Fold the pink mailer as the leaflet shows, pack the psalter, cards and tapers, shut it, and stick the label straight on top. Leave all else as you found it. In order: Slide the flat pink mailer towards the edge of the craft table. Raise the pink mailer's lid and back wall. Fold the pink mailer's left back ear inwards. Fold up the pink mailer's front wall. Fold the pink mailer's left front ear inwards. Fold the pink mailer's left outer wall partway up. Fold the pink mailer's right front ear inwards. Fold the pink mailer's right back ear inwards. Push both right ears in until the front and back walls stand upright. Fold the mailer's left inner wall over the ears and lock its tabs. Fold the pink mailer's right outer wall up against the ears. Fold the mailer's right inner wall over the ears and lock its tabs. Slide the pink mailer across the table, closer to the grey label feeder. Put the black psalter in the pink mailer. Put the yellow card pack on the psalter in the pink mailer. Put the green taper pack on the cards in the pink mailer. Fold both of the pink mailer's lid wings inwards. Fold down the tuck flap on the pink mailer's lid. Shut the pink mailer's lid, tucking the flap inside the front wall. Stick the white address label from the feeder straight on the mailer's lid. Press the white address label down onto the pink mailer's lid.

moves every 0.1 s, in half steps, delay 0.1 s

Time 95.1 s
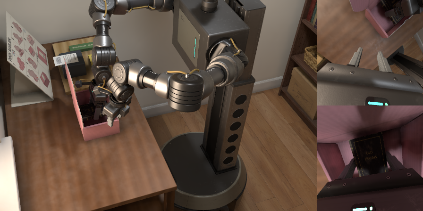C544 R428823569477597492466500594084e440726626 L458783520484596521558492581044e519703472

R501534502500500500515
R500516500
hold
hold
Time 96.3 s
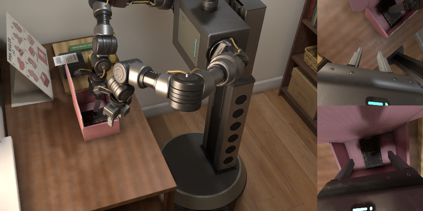C544 R428802571476597491466500594099e440708634 L458783520483596521558492581044e519703472

R479478604
R474492621e473482612
R474494621500500500507e480484614
R479494620e487488614
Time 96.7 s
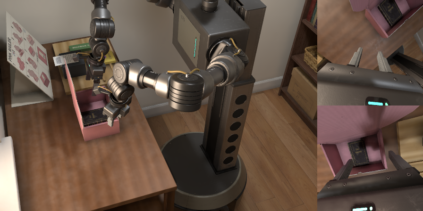C544 R424797591476597491466500594109e435703655 L458783520484596521558492581044e519703472

R483496619e492494617
R488500623
R497504621502502499500
R504508623
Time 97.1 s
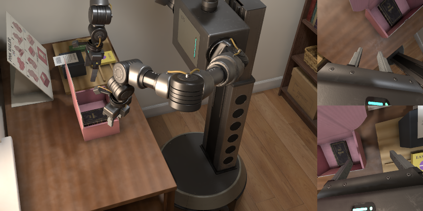C544 R421797615476597491466500594110e434703679 L458783520483596521558492581044e519703472

R510512618
R513514619e523514619
R514514620e533516621
R514514623e542520624
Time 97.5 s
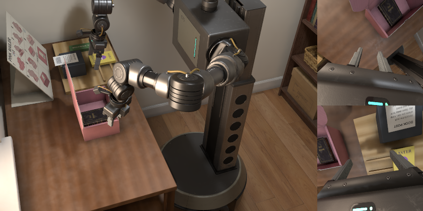C544 R423799638476597491466500594110e438706702 L458783520484596521558492581044e519703472

R514514620e551528625
R516514622e561532625
R514512613
R509508577
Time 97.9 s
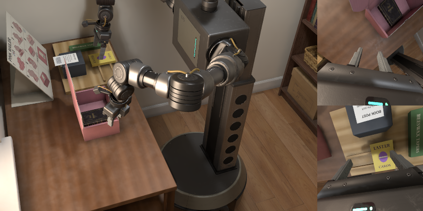C544 R426802662476597491466500594110e450712726 L458783520484596521558492581044e519703472

R504504532
hold
hold
hold
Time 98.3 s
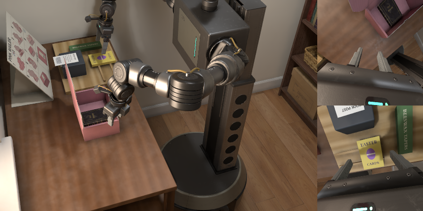C544 R427803669476597492466500594110e453714730 L458783520483596521557492581044e519703472

R498548501500502500500e489540499
R497592500
R497606500
R496580498500500500467
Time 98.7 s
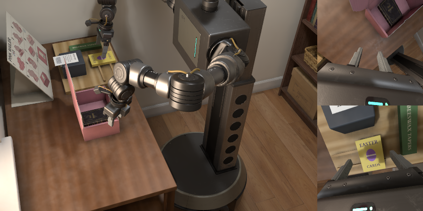C544 R426814669477597492467500594110e450723729 L458783520483596521558492581044e519703472

R500544500
hold
hold
R500492500
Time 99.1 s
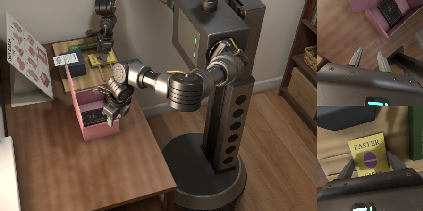C544 R426822669477597492467500594088e449726728 L458783520483596521558492581044e519703472

R500452500
R500406497
R500382490
R499392476
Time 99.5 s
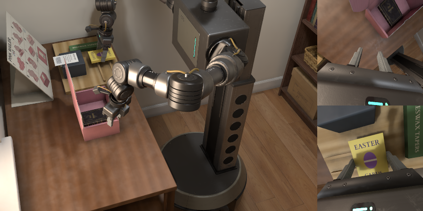C544 R426810669476597492467500594088e451719730 L457783520484596521558492581044e519703472

R496424445
R491458413
R487486389
R488498376e440472372
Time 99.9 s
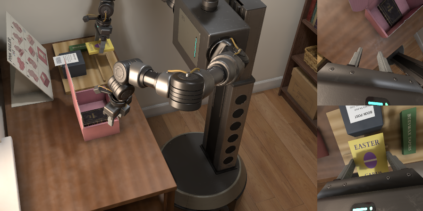C544 R425797657476597492467500595088e444711716 L458783521483596521558492581044e519703472

R488502370e446478365
R490504372498498501500e457486369
R490504372e467494372
R490504372e475500370
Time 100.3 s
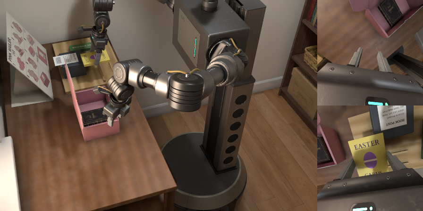C544 R422798632477597492467500594088e434707690 L458783520483596521557492581044e519703472

R494504371e484502371
R501504370e492504372
R511506373e501504373
R516506374
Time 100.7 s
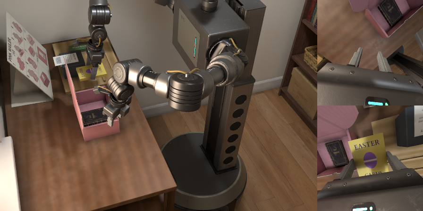C544 R421799606477597492467500594088e432708664 L458783520484596521558492581044e519703472

R522506374
R523506376
R526506374
R524506380
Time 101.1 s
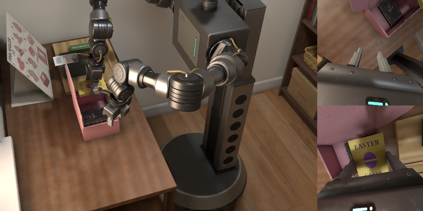C544 R426801582477597492467500594088e436711640 L458783520484596521558492581044e519703472

R516502422
R507500470
hold
hold
